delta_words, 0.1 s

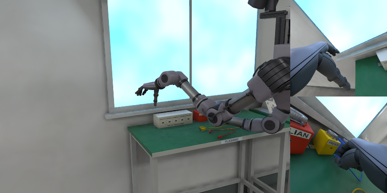R 512 533 1695, 17 89 43, 39 -46 80, 4, tips 23 53 119, 23 70 125, 5 73 126, -11 33 67, -26 31 62. L 7 321 1451, -28 91 29, 63 40 -66, 96, tips 15 12 123, 26 -105 124, 5 -106 125, -16 -106 122, -40 -102 103. Base. Camera 555, -1 21 98, 100 4 0

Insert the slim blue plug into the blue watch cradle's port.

R up 8 close 4t498511494i498486496m500500500r500500500l500500500 L right 0t500500500 B500500500
